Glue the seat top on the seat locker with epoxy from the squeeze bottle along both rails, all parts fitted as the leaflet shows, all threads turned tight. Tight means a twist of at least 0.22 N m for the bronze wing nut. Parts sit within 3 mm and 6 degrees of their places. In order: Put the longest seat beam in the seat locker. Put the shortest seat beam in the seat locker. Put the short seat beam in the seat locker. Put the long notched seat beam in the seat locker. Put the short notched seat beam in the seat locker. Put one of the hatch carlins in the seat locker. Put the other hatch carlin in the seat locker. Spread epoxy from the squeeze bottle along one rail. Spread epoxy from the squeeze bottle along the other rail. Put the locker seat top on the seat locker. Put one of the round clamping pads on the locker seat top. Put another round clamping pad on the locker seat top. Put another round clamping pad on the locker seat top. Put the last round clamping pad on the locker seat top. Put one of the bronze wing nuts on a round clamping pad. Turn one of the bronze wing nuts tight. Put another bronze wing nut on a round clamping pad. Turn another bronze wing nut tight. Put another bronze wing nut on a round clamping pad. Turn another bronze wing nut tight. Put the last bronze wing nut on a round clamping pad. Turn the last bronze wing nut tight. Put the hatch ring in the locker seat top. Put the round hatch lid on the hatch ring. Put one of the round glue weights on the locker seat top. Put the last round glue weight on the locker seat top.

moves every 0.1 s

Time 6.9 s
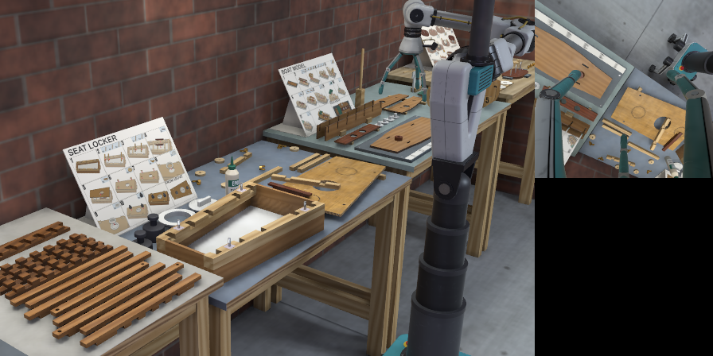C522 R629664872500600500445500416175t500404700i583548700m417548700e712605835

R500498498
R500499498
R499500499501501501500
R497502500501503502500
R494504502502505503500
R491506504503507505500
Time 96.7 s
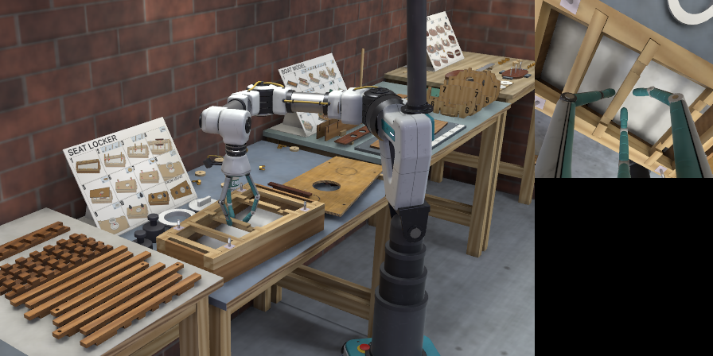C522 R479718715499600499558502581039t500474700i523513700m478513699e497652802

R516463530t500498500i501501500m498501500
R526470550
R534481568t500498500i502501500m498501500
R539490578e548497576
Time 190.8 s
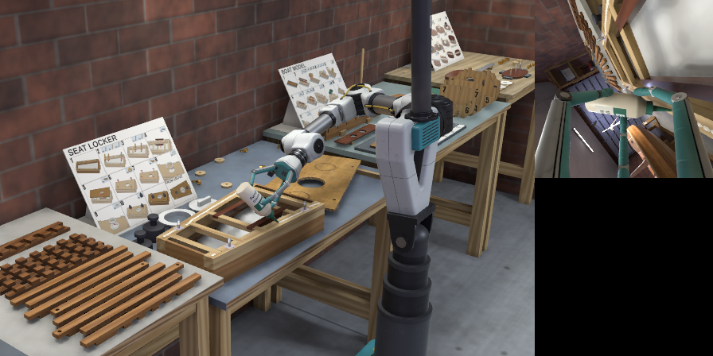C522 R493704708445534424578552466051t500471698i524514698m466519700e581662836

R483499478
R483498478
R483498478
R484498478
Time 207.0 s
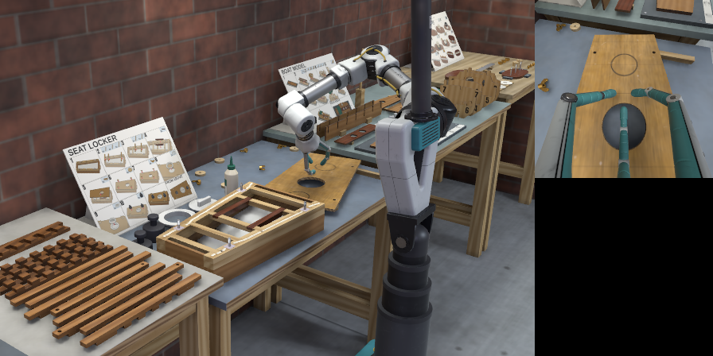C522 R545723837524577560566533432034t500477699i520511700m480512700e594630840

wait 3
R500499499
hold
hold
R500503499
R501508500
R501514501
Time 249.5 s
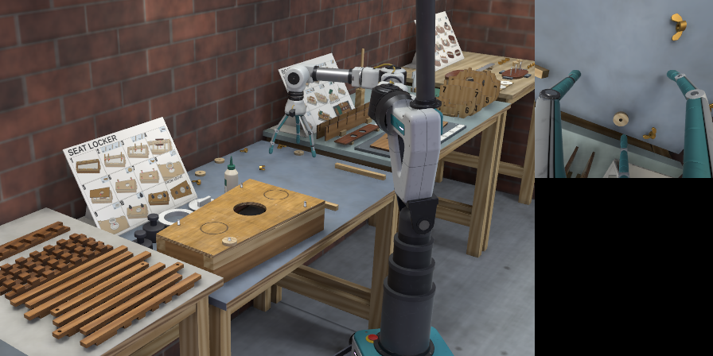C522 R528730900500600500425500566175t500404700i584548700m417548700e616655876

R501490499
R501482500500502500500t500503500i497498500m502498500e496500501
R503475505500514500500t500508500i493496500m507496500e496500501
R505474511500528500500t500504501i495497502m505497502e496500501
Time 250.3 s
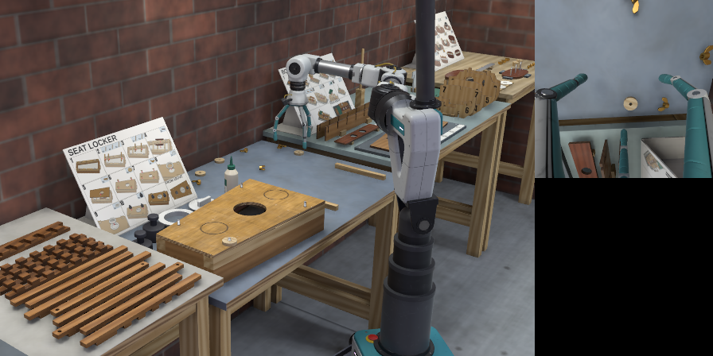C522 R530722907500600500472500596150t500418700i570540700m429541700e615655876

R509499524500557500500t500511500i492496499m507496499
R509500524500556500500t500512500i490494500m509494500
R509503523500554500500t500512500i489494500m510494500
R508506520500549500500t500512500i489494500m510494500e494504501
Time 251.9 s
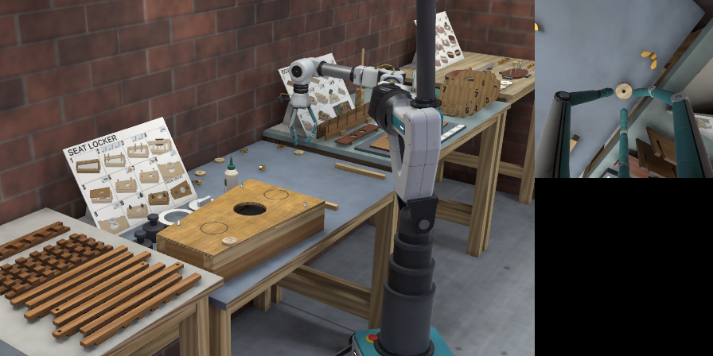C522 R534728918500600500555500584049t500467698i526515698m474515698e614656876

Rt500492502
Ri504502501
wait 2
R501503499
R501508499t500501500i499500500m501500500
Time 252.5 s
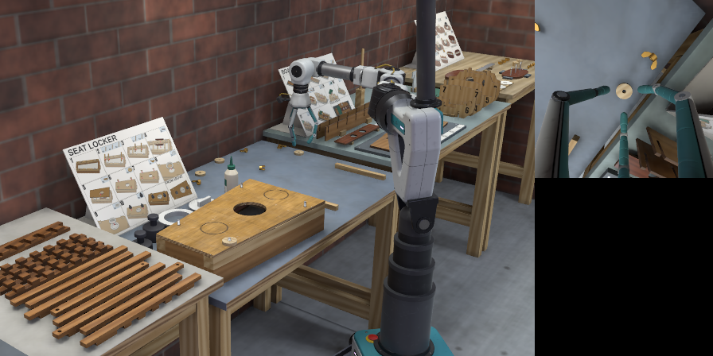C522 R534728918500600500554500584061t500463700i532518700m468519700e614656876

R501516499499501500500t500505499i494497499m506496499
R501521499t500502500i498499500m501499500
R501521499
R501520499
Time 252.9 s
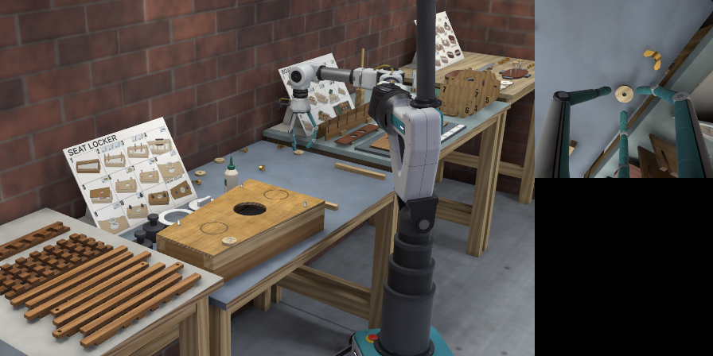C522 R534734918500600499555500583056t500465699i530517699m470517699e614656876

R501516499e496507500
R501513499
hold
R501503499
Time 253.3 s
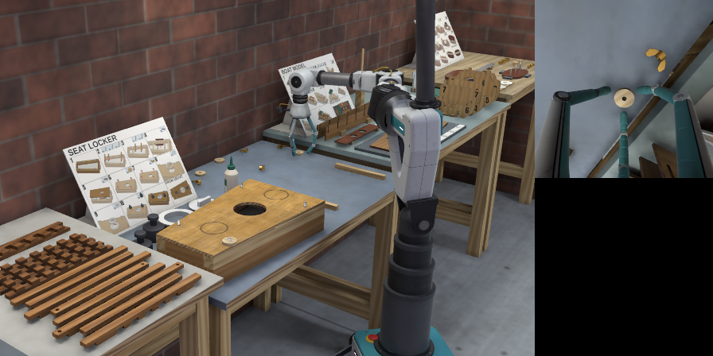C522 R534739918500600499555500583057t500465700i530517699m469517699e613658876

hold
hold
Rt500503500i498499500m502499500
Rt500505500i496498500m504498500
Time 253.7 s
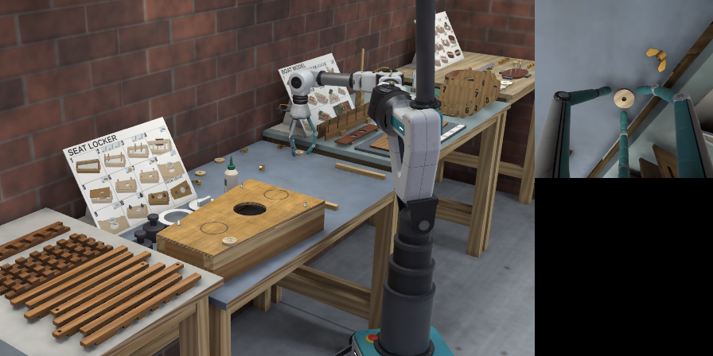C522 R534739918500600499555500583055t500467700i529517699m470517699e613658876

Rt500505500m504498500
Rt500505500i496498500m504498500
Rt500505500i496498500m504497500
Rt500505500i496497500m504497500
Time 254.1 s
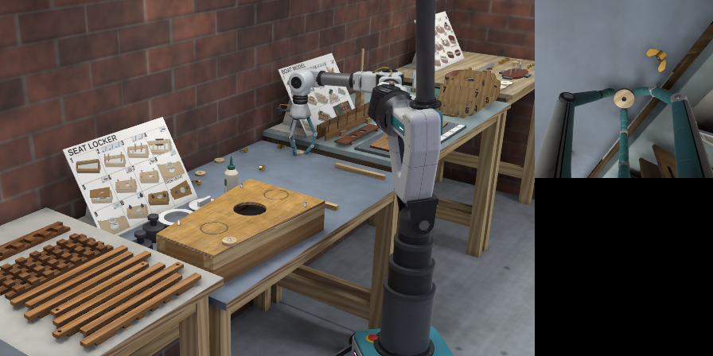C522 R534739918500600499555500583042t500474700i525514699m476514699e613658876

Rt500505500i496497500m504498500
Rt500505500i496498500m504498500
Rt500505500i496498500m504498500
Rt500502499i498499499m502499499
Rt500505498i492495498m507495498
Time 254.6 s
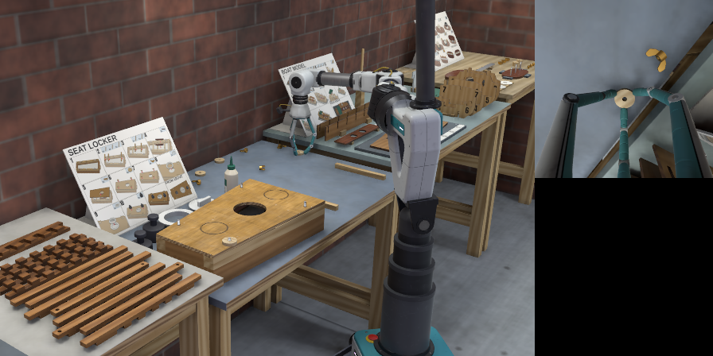C522 R534739918500600499555501583036t500478700i522513700m479513700e613658876

hold
Ri493496498
Rm507496498
hold
hold
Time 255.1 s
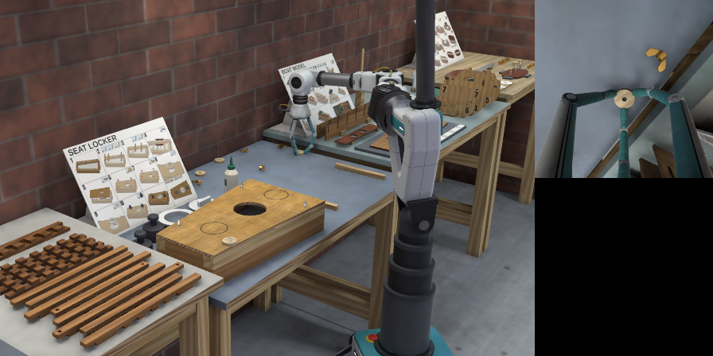C522 R534739918500600499555501583035t500478699i521513699m479512699e613658876

R500490499
R500481496
R500471482
R501467464
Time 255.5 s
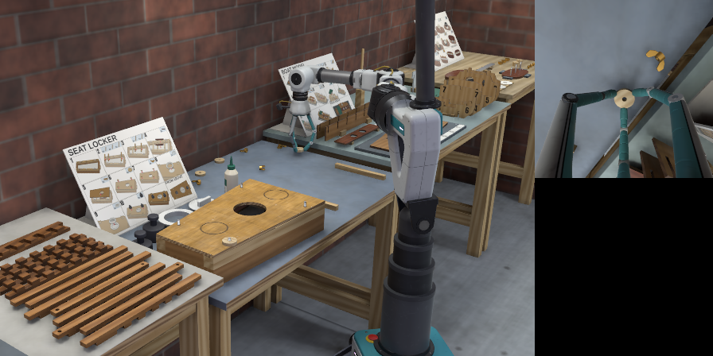C522 R534734916500600499555501583035t500478699i521513699m479512699e614657876

R501470441e521499495
R501475424e521501495
R501480413500500500500e519503495
R501482409e514502496
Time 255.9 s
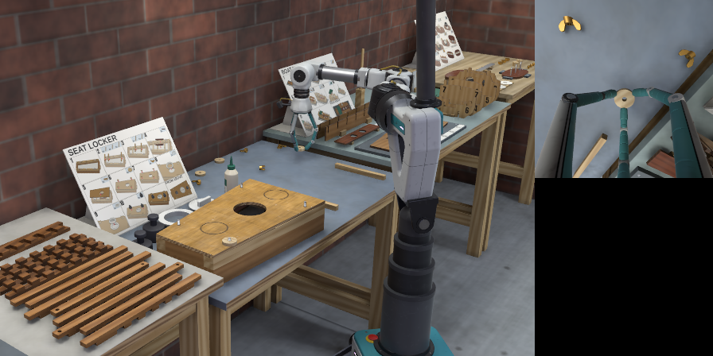C522 R534727894500600500555500583035t500478699i521513699m479512699e621656874

R501484407e510503497
R501484406e503503499
R501484405e494502501
R500483406e485500504
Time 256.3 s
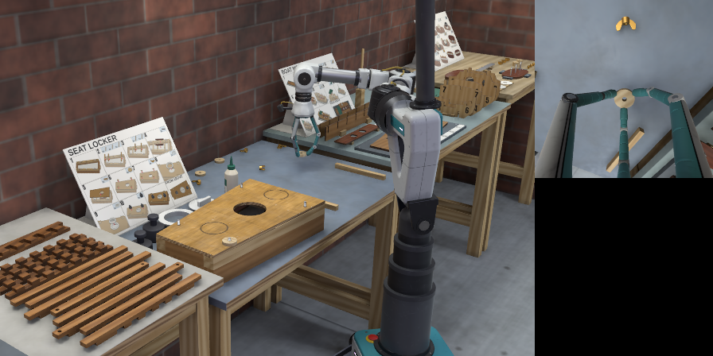C522 R534722865499600501555500583035t500478699i521513699m479512699e623657874

R497484406e473498507
R492483407i495495499e461495510
R482484410e442491512
R472483414e425489511
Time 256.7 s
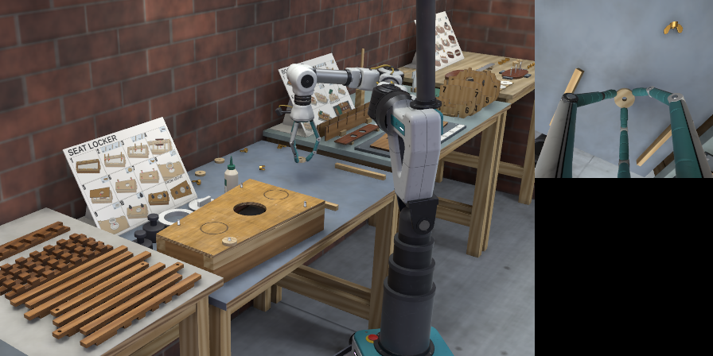C522 R530717837500600501555500583035t500478699i522512700m480512699e612656876

R464484416i493496498m506495498
R461484416
R463485414
R468485412
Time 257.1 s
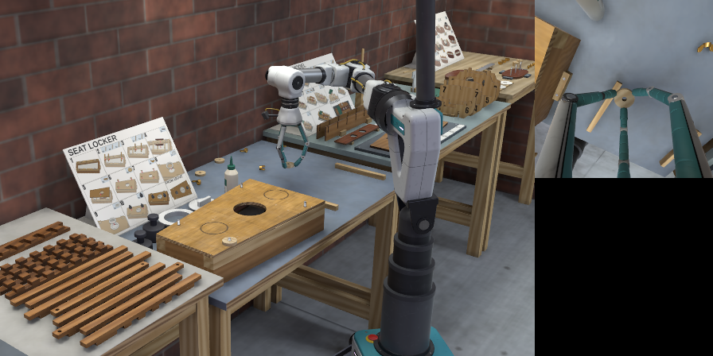C522 R519713812500600500555500583035t500478699i522512699m479512699e582651877

R476486410
R483487408e406482465
R491487407e411481458
R498487406e414479448
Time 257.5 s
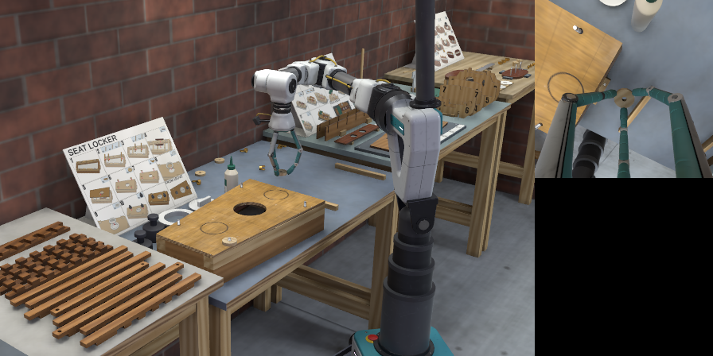C522 R513709784500600500555500583035t500478699i522512699m479512699e551645867

R507487407
R515487408
R525487410
R534487414e441479427
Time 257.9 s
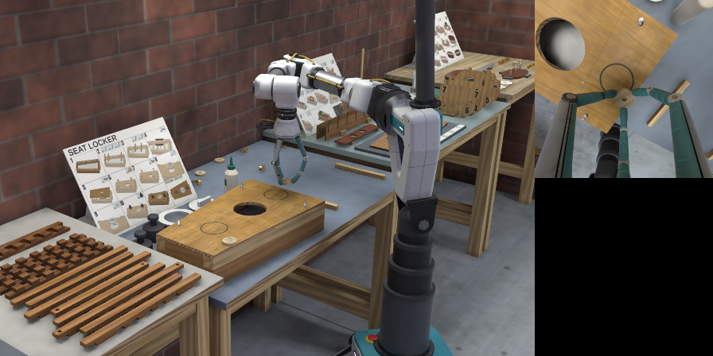C522 R517705756500600500555500583035t500478699i522512699m479512699e525639846

R544486422
R550487434
R546493450
R536499466
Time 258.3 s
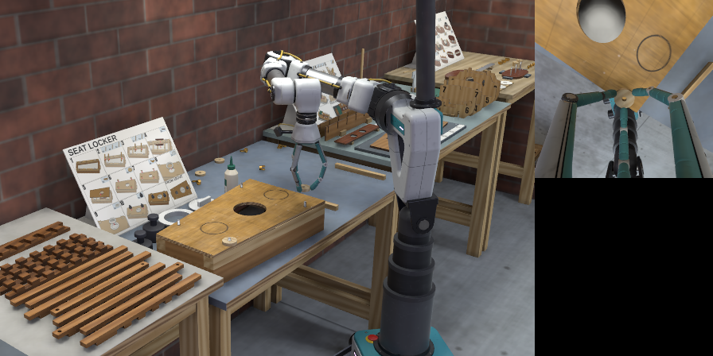C522 R530702736499600500555500583035t500478699i522512699m479512699e511631823

R522502481
hold
hold
hold
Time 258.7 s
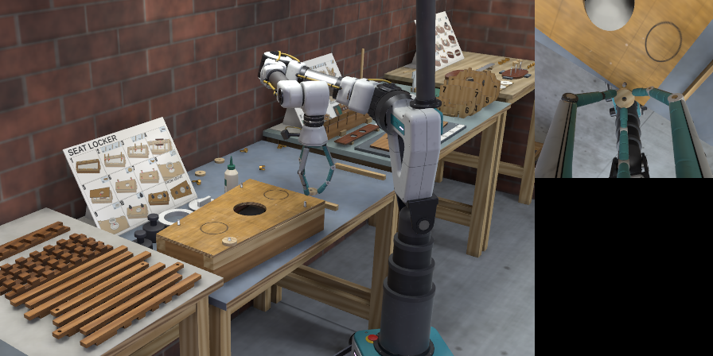C522 R534703733500600500555500583035t500478699i522512699m479512699e508631817

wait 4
R501500499
hold
hold
R497504500499500501500
R493509500498500502500
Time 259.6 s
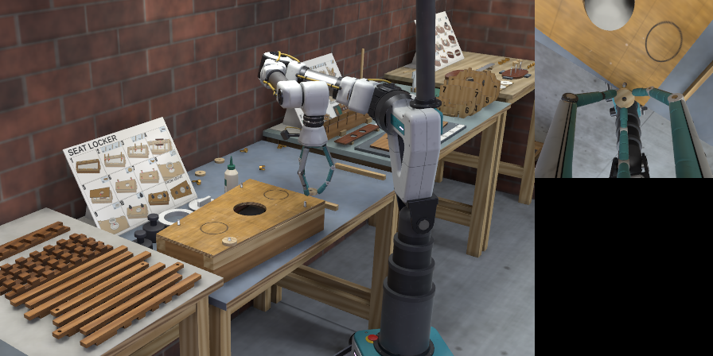C522 R534703733500600499555501583035t500478699i522512699m479512699e508631818

R491513501497500502500
R491514500497500502500
R494512500497500501500
R497510500
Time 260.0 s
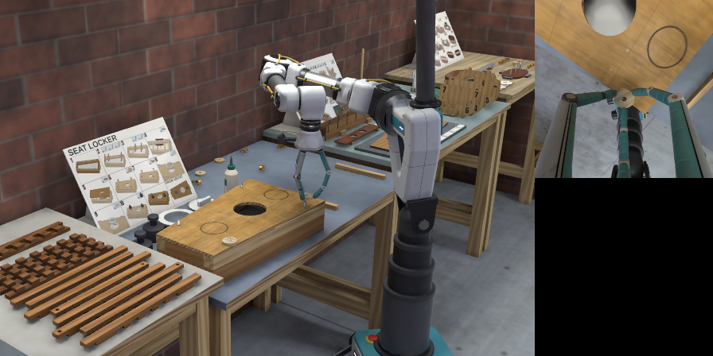C522 R531707733498600496555504583035t500478699i522512699m479512699e509634821

R500507499
hold
hold
R501499499
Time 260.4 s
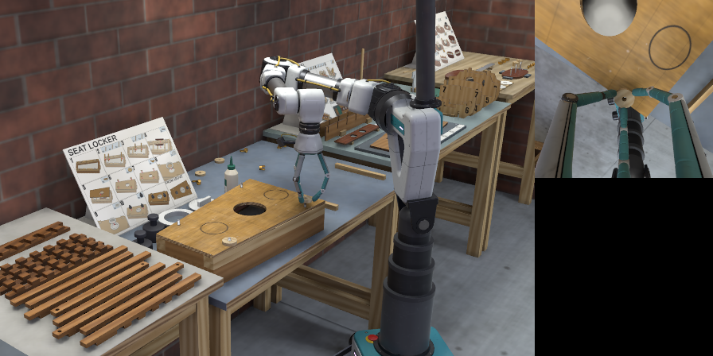C522 R531709733498600495555505583035t500478699i522512699m479512699e509636821

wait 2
R501500499
R501503499
R501505500
R501507500i494495498m505495498
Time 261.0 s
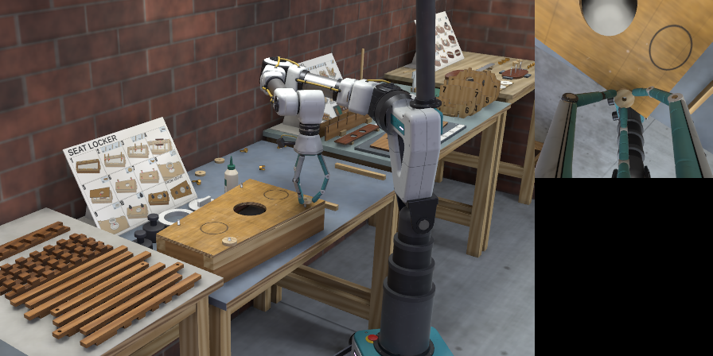C522 R530710733498600495555505583035t500478699i522512699m479512699e509636822

R501507500
R501507500
R501507500
R501507500
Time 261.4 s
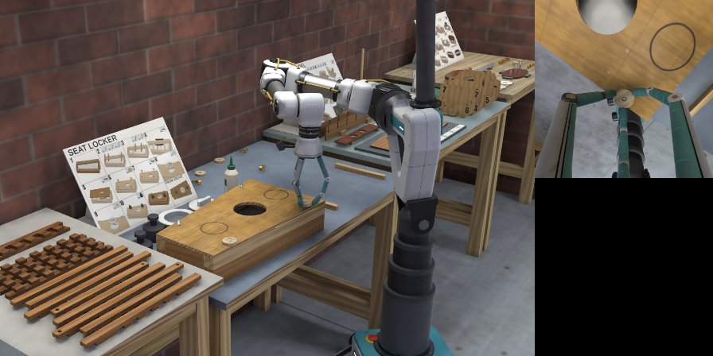C522 R530713733498600495555505583035t500478699i522512699m479511699e509638822

R501507500
R501505500
R501503499
R501499499
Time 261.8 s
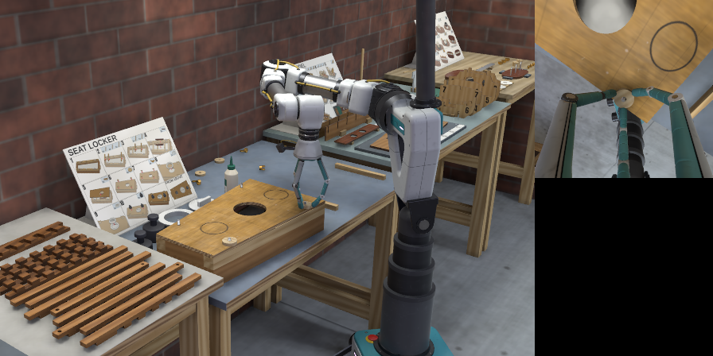C522 R530714734498600495555505583034t500477699i521511699m479511699e509639822

hold
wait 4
Rt500505499i495496499m505497499
Rt500502500i498498500m502499500
Rt500499500i501500500m499500500
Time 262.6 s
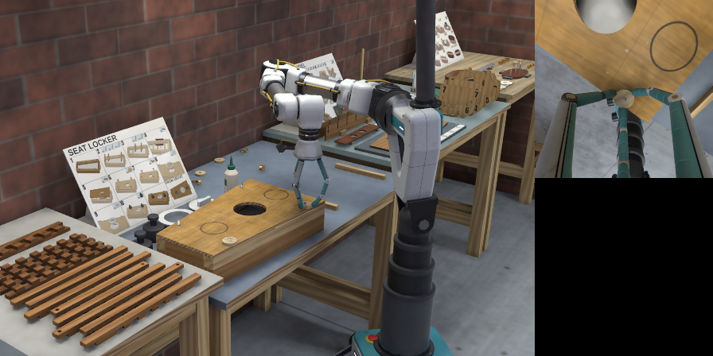C522 R530714734498600495555505583035t500477699i522512699m479511699e509639822

Ri501501500m499500500
Rt500499500i502501500m499501500
Rt500498500i502501500m498501500
Rt500496500i504502500m497502500
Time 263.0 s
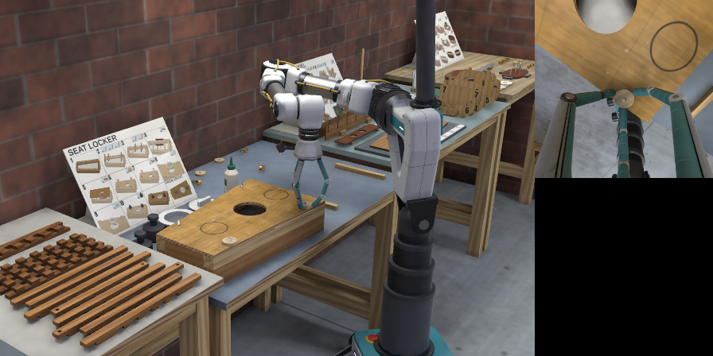C522 R530714734498600495555505583039t500475700i523513699m477512699e509639822

Rt500494500i506504500m496503500
Ri506504500
Ri505504501
Rt500499500i504503501
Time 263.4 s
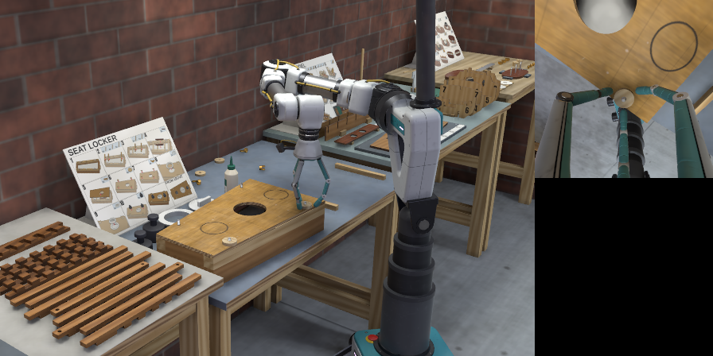C522 R530714734498600495555505583051t500469700i529517699m473515700e509639822

hold
R501499499
hold
Ri502502501
R502493499i501501501
R502485499
R501474499502500500500i499499500
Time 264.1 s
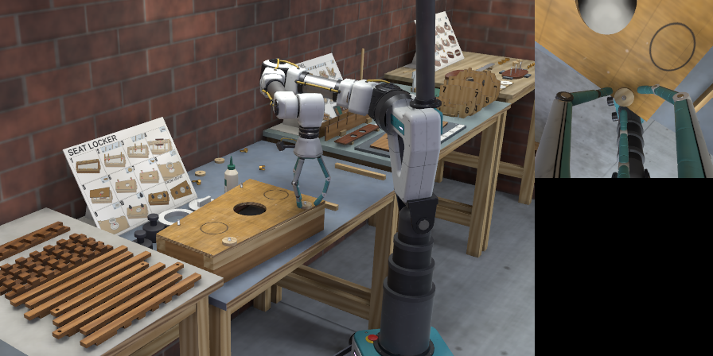C522 R531712734498600495555505583053t500469700i531518700m473515700e509638822

R501465498505500499500i497498499
R501467498505500498500i497498499
hold
Ri499499500
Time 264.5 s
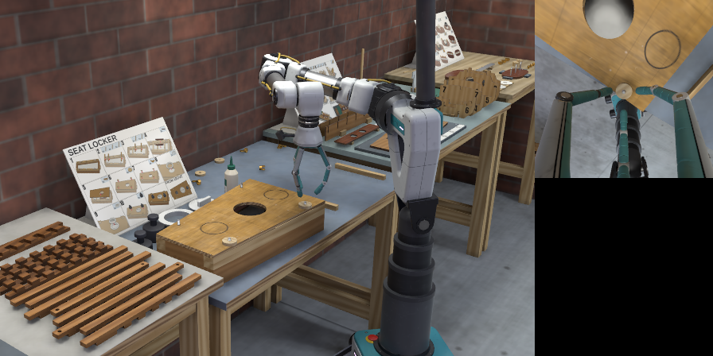C522 R531703734500600500555500583050t500469700i528516699m473515700e508633819

hold
hold
hold
B501501501
R501499499 B507506505
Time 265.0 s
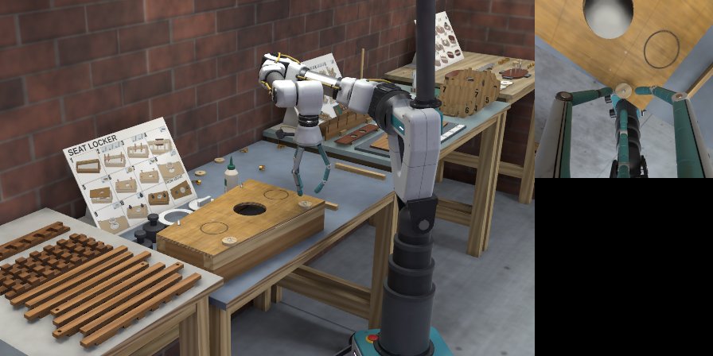C522 R531703734500600500555500583050t500469700i528516699m473515700e508633819

B517514513
B527523521
B536531528
B544537534
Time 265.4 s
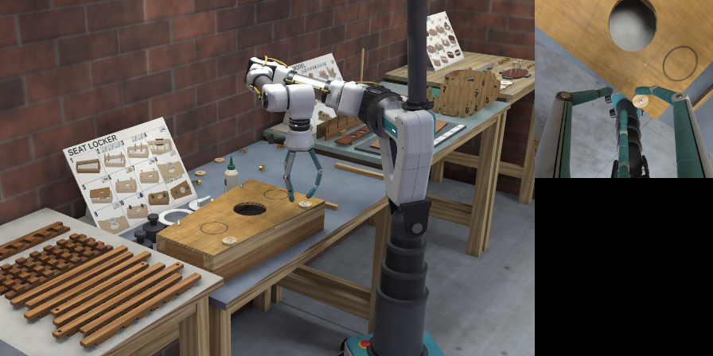C522 R522703720500600499551500586050t500469700i528516699m473515700e495632802

B549541538
B551543540
B550542540
B547540538
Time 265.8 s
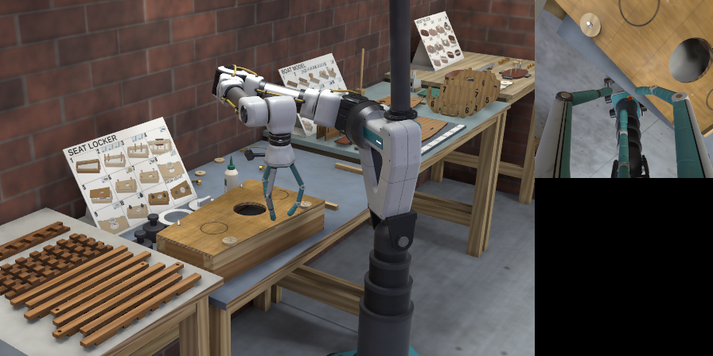C522 R508703688500600500541500591050t500469700i528516699m473515700e472632767

B542535534
B536529528
B527521521
B516513512
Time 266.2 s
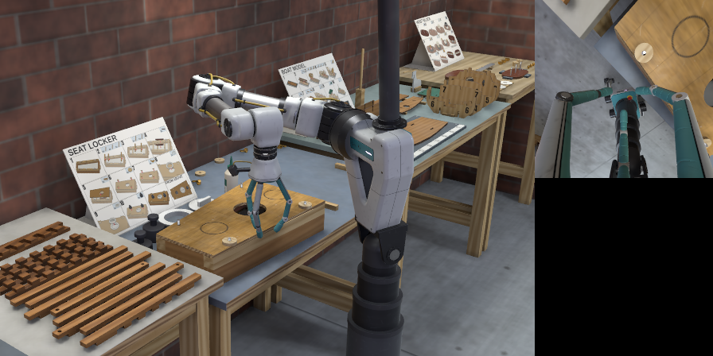C522 R499703664500600500533500594050t500469700i528516699m473515700e457633742

hold
hold
hold
hold
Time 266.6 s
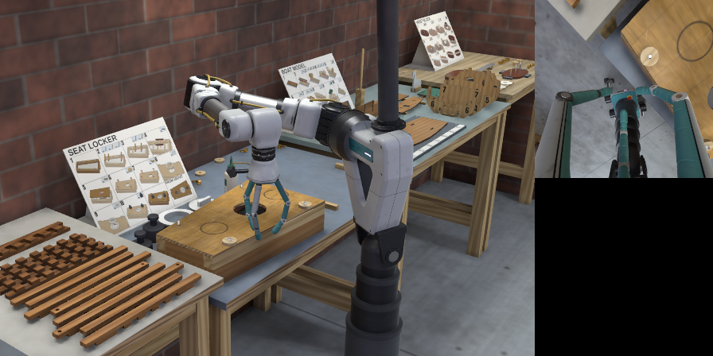C522 R498703663500600500532500595050t500469700i528516699m473515700e455633740

hold
hold
hold
hold
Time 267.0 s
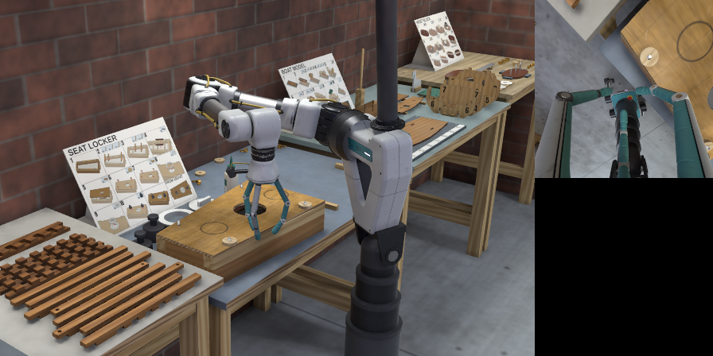C522 R498703663500600500532500595050t500469700i528516699m473515700e456633739

hold
hold
R493484502500497500500
R483471508500494500500t500499500i501501500m499501500
R467462524500490501500
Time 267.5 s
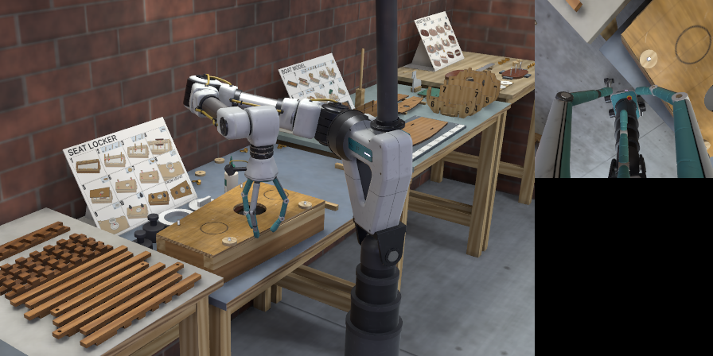C522 R497700663500600500530500595050t500468700i528516699m473515700e456632741

R456464542501487501500t500498500m498501500
R449474560501486501500m499501500
R449485573501485501500i501501500m499501500e535515591
R454494582501485501500t500499500
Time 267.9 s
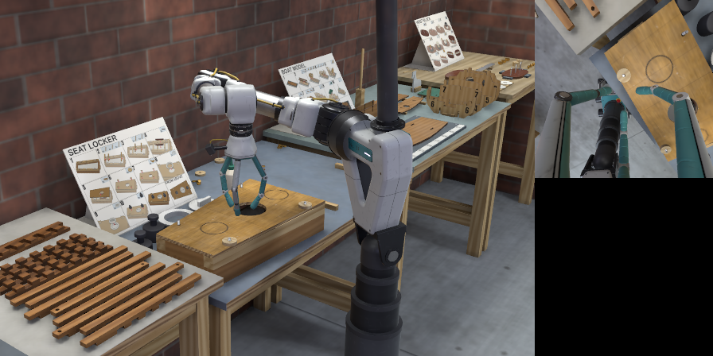C522 R482691678499600500517500599054t500467700i529517699m471517700e462633763

R461497586501485501500t500499500i502501500m499501500
R469498589502485501500t500499500
R476499592502485501500t500499500m498501500
R485499594502484501500t500499500
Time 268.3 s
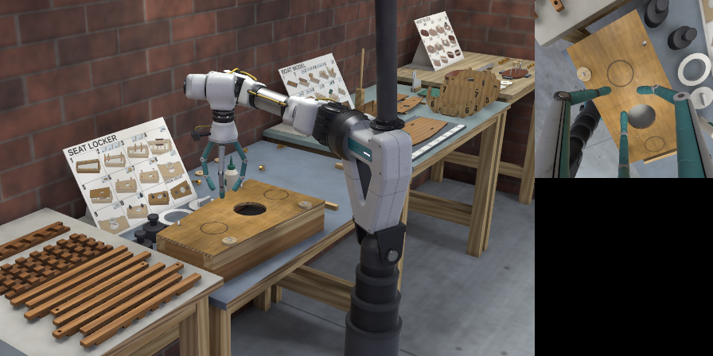C522 R470690705499600500501500600057t500465700i530518699m470517700e479640790

R493499595502484501500t500498500i501501500
R502499595502484501500
R507499595502485501500i501501500m499501500
R507499595502485501500t500499500i501500500e591523544
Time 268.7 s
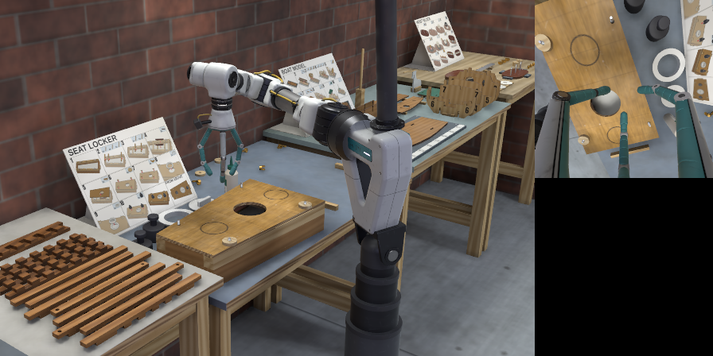C522 R468690735498600501484499599059t500464700i531518699m469518700e504647810

R503499595502485501500e587520533
R495499594502485501500e580509524
R487499594502485501500e572493517
R482499594502485501500e563477511
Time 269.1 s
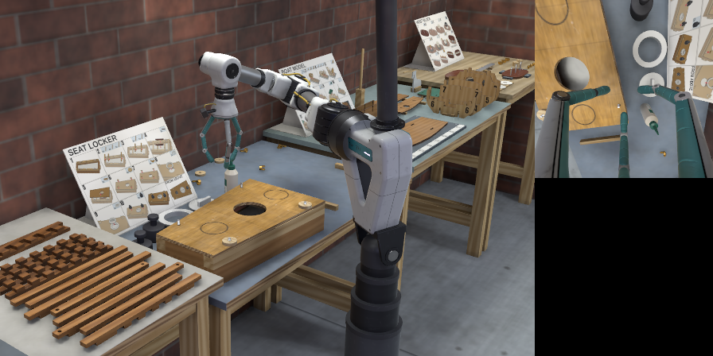C522 R467691764497600501469498595061t500463700i532518699m469519699e529651819

R478498594502485501500e553464506
R476498593503484501500e540455501
R474497593503484501500e526462499
R473497593503484502500e511476498
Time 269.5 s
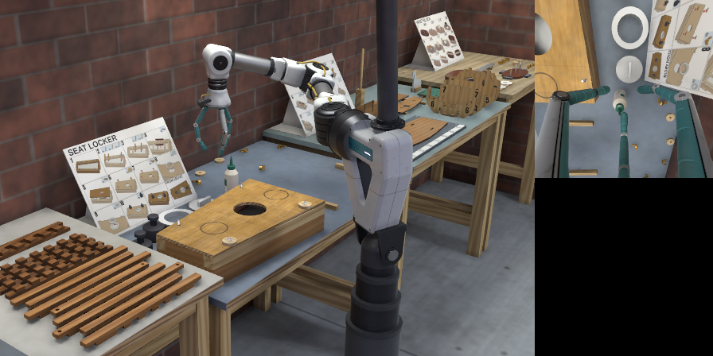C522 R459691792497600501454497589061t500463700i532518699m469519699e543639821

R473499593502485502500e500491499
R474506592502486502500e490498499
R475515589502488501500e483503499
R477530583502491501500e478507499
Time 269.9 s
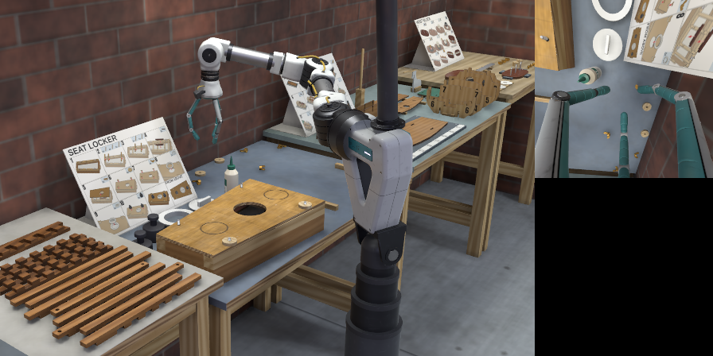C522 R451692821496600502442496581061t500463700i532518699m469519699e542637820

R478545577502494501500e474511499
R480557571502496501500e472513498
R481564566e467517497
R483566559
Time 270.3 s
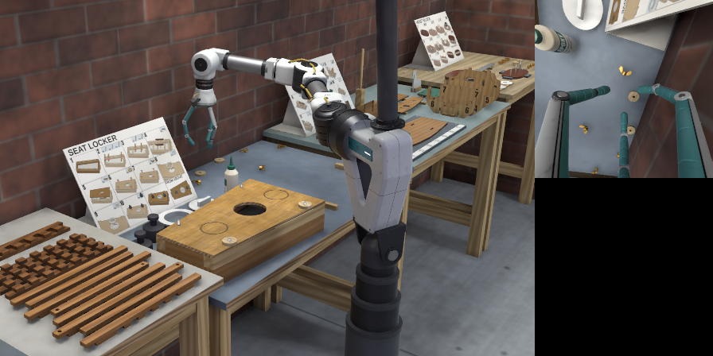C522 R444707844496600502437496578061t500463700i532518699m469519699e534640820

R485563551
R489552535
R494539519
R498523506
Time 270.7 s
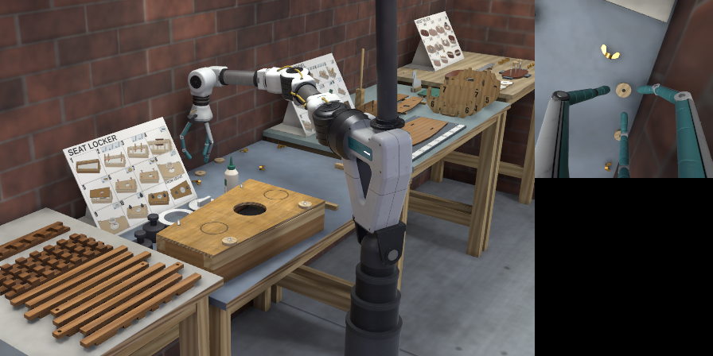C522 R440725858496600502437495577061t500463700i532518699m468519699e526644819

R500511501
hold
hold
hold
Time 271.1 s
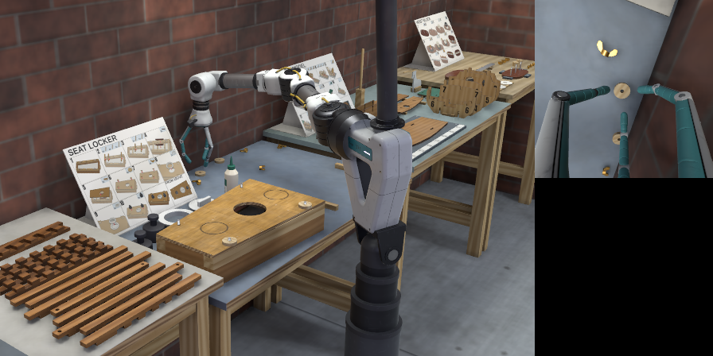C522 R439728859495600503437494577061t500463700i532518699m468519699e525645818

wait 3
R502498498
hold
hold
R502498498
hold
hold
R502503498
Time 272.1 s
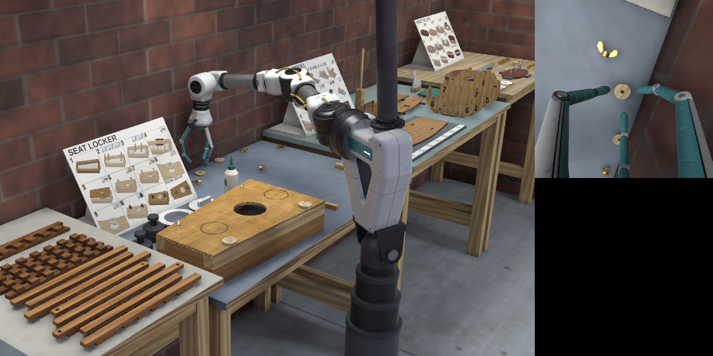C522 R439728858495600503437494577061t500463700i532518699m468519699e526644819

R503508498t500501500i499500500m501499500
R504515498t500505499i494496499m506496499
R504520498t500502500i499499500m501499500
R503521499
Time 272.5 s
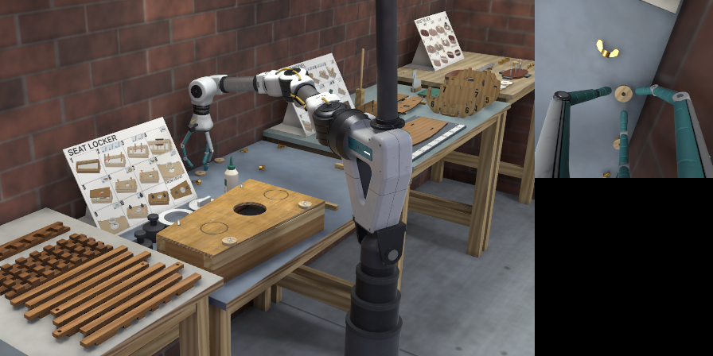C522 R440733858495600503437494577054t500466699i529516699m471517699e526645819

R502519499
R501516499t500499500
R501512499
R501507499
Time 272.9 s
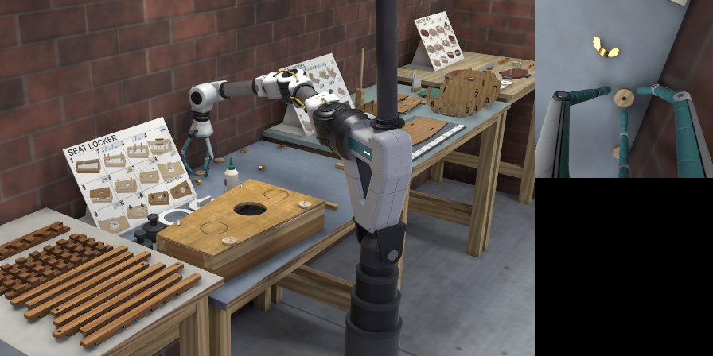C522 R440738858495600503437494577057t500465699i530517699m470517699e524646818

hold
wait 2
Rt500502500i498499500m502499500
Rt500505500i496498500m504497500
hold
